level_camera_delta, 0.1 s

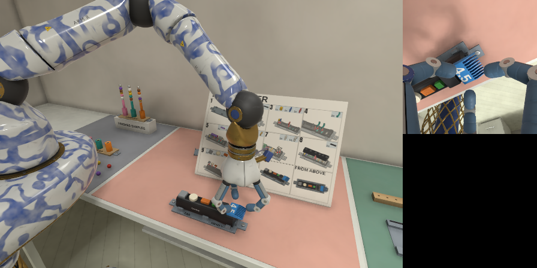R 81 404 415, -1 100 -2, 6 -2 -100, 41, tips 0 -28 132, 25 14 132, -25 15 132. Base. Camera 467, -1 44 90, 100 2 0

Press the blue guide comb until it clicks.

R499501501501500499494t500501500i496498500m504498500
